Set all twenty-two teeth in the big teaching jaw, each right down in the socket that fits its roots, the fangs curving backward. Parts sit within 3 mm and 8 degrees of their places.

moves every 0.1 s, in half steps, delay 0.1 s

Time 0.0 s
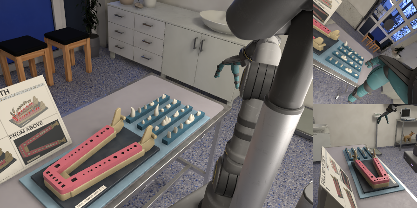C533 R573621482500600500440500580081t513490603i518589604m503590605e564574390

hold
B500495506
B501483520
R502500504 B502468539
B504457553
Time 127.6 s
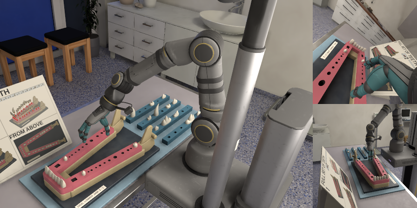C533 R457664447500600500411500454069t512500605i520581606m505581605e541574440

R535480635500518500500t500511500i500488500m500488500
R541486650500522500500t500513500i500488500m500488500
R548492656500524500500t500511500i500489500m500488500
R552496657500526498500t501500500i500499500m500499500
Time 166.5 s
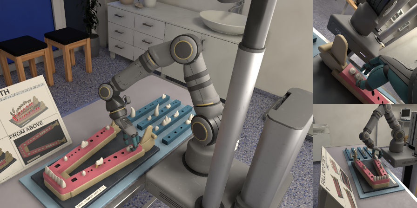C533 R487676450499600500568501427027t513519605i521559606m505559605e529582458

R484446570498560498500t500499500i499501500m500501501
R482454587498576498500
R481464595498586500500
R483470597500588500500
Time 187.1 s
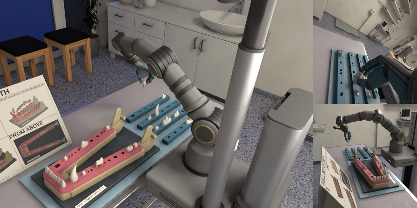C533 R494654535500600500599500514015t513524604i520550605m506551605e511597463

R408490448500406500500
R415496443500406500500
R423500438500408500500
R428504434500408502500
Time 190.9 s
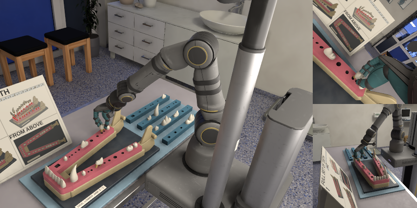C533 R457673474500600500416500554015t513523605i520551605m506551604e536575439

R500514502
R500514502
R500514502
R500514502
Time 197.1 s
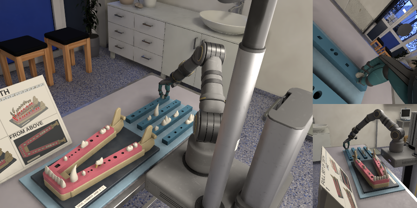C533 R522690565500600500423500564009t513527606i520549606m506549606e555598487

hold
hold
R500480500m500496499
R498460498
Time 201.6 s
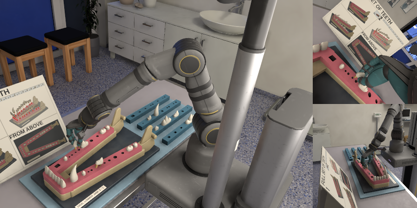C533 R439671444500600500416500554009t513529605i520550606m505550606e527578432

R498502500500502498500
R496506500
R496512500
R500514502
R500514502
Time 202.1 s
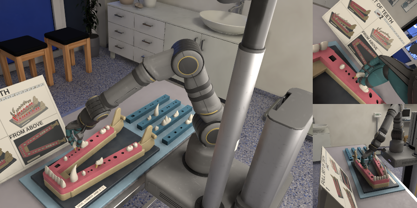C533 R439673444501600500416501554009t513529605i520550606m505550606e525579431

R502514502
R500514502
R500514502
R500514502
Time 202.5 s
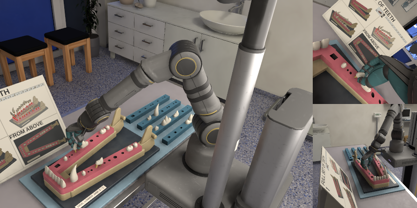C533 R439675444501600500416500554009t513529605i520550606m505550606e524580431

R500514502
R500514502
R500514502
R500512502
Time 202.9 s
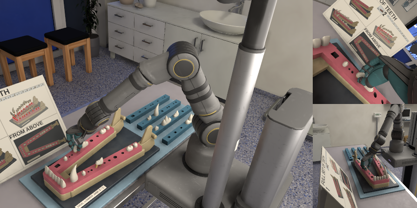C533 R439678444501600500416501554009t512529605i520550606m505550606e523580430

hold
hold
hold
R500498502t501507498m500496498
Rt501503499i500498499m500498499
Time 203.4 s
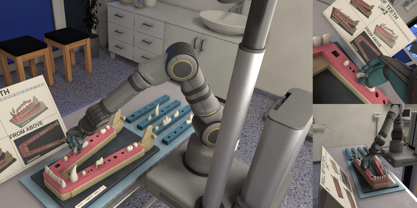C533 R439679444501600500416500554009t512529605i520550606m505550606e522581430

R500496502t500499500i500501500m500501500
hold
R500496500t500499500i500502500m500502500
R500492502t500498500i500503500m500503500
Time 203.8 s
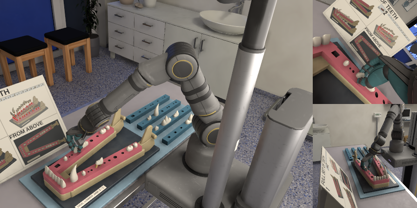C533 R439679444501600500416500554011t512527605i520551606m505551606e522581430

R502478502t500496500i500504500m500504500
R501460508t500494500i500506500m500506500
R500444532
R499436563500502500500
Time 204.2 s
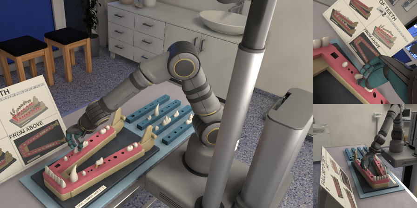C533 R439676444500600500416500554019t512524605i520555606m506555606e524580431

R504440606500504500500
R511450636
R524460656500504502500
R536470661500504502500
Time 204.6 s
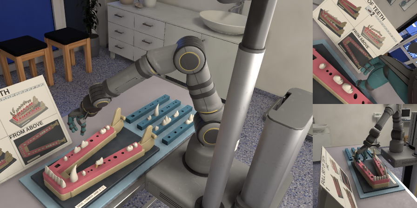C533 R439666458500600500417500556024t512521605i520558606m506558606e528578436

R552476659500506502500
R566480656
R583484648502504500500
R598488638502504500500
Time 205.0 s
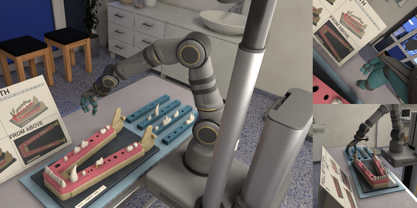C533 R446662484500600500419500558025t512521605i520558606m506558606e532577444

R613494626502504500500
R624498615500506500500
R628504602
R627510588500504500500
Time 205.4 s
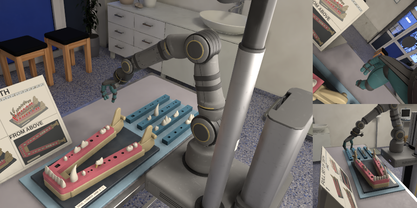C533 R464660505499600500420499560025t512521605i520558606m506558606e539576448

R604516569
R578520548
R545518527
R521510512
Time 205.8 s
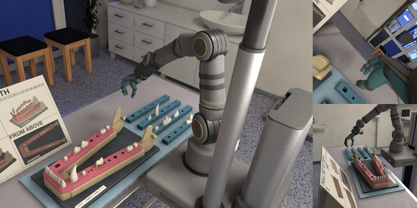C533 R482662518499600500421499562025t512521605i520558606m506558606e545575450

hold
hold
hold
hold
hold
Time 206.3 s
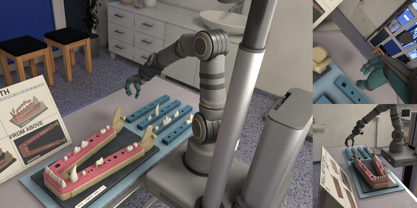C533 R485664519499600500421499561025t512521605i520558606m506558606e545575451

R500500500
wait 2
B497503500
B488511500
R500500498 B476521500
B465530500
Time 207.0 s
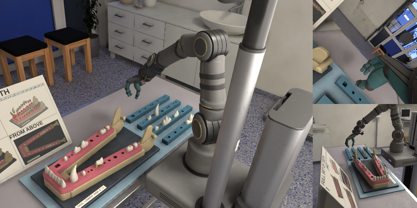C533 R485664517499600500421500561025t512521605i520558606m506558606e545575448

B460534500
B461534500
B467529501
B477519501
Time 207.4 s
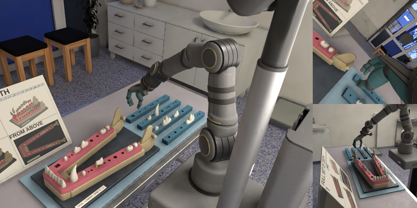C533 R488664496499600500421499561025t512521605i520558606m506558606e549575428

B490508500
hold
hold
hold
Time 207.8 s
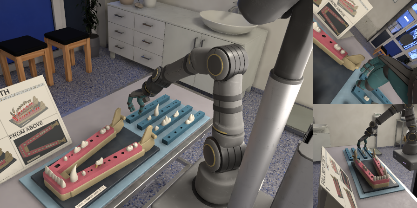C533 R490664489499600500421499561025t512521605i520558606m506558606e550575421

hold
hold
R500498504t500501500i500499500m500499500
R508494513
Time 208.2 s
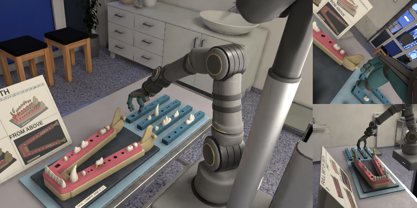C533 R490664489499600500421499561025t512521605i520558606m506558606e550575421

R515490526
R528502551500502500500
R540520572
R548542585500504498500
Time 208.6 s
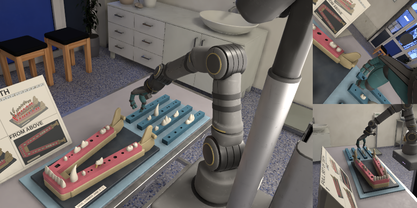C533 R492663494499600500421499562023t512522605i520557606m506557606e550576422

R551558591
R548568585500504500500
R545572577
R535566558
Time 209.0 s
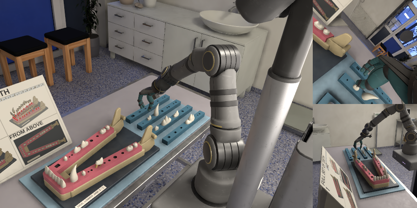C533 R500673508500600500422500563023t512522605i520557606m506557606e550580435

R523556540
R510536519
hold
hold
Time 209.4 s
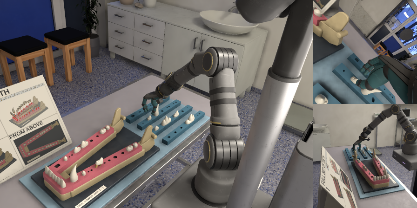C533 R504682515500600500423500563023t512522605i520557606m506557606e553586444

R500500502
hold
hold
R500518500500502498500
R500534500
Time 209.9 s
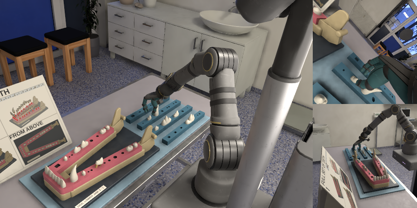C533 R504682515500600500423500564023t512522605i520557606m506557606e553587445

R500544500
R500540500t500503500i500496500m500497500
R500528500t500506500i500494500m500494500
R500518500i500494500
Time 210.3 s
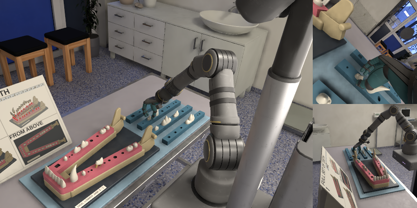C533 R504689515500600500423500564018t512524605i520554606m506555606e554590449

Rt500505500i500494500m500494500
Rt500505500i500494500m500494500
Rt500505500i500494500m500494500
Rt500502499i500497499m500499499
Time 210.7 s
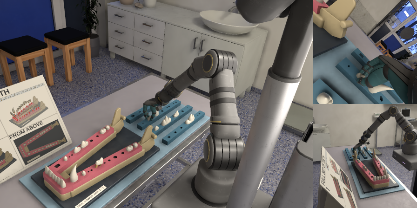C533 R504690515500600500423500564009t512528605i520549606m506549606e554590449

Rt501507498i499496498m500497498
Rt501508497
Rt501509497i499495498m499495498
hold
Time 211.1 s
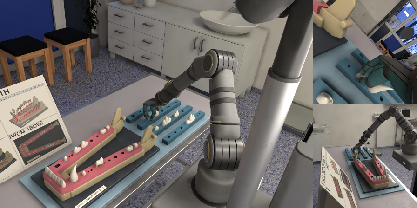C533 R504690515500600500423500564008t513529605i520549606m506549606e554590449

Rt501508498
hold
R500490500
R500472500
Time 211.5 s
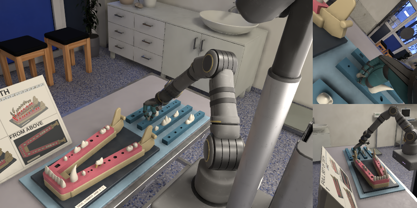C533 R504690515500600500423500564007t513529605i520548606m505548605e554590449

R495448492500494500500
R490430479500480500500
R477428456500460500500
R466436431500438500500
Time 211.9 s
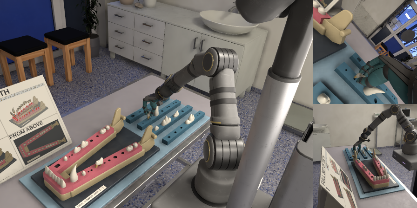C533 R503682513500600500420500560007t513528605i520548606m505548605e553587445

R456450414500422500500
R451460405498412500500
R449466403498410500500
R449468401498408500500
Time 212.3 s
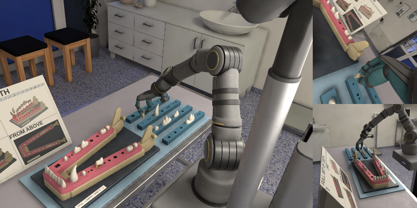C533 R496673499500600501402500521007t513528605i520548606m505548605e555583440

R449470401498408500500
R449472401498408500500
R449476401498408500500
R449478401500408500500
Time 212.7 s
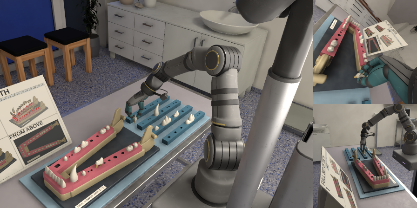C533 R488668483500600500405500469007t513528605i520548606m505548605e553583439

R449480401500408500500
R449480401500408500500
R449482401498408500500
R449484401498410500500
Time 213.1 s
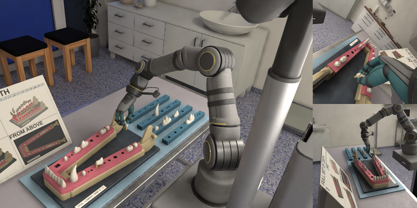C533 R479665467500600501433501426007t513528605i520548606m505548605e549585441

R449486403498410500500
R451488403500410500500
R451492403500410498500
R449494401500410500500m500497499
